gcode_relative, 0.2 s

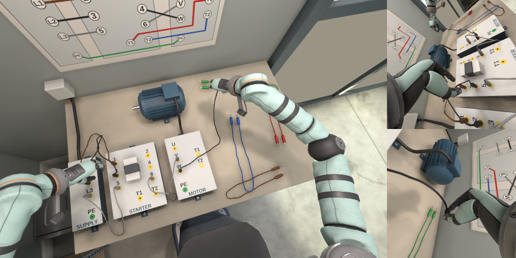R 669 -148 160, 39 -27 -88, 56 83 0, 1, tips 12 30 105, 13 49 106, 5 38 52. L 460 320 178, 1 0 -100, -53 85 0, 10, tips 13 -23 104, 13 -55 106, 6 -37 62. Base. Camera 331 86 781, 30 -14 -94, -27 -96 6

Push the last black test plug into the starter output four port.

T1 G91 G1 X-16.0 Y26.7 Z35.6 A4.5 B6.4 C0.8 S0.0
T1 M100 (thumb) 0.1 5.3 -3.1
T1 M100 (index) 1.0 -5.1 -4.1
T2 G91 G1 X0.0 Y0.0 Z0.0 A0.0 B0.0 C0.0 S10.2
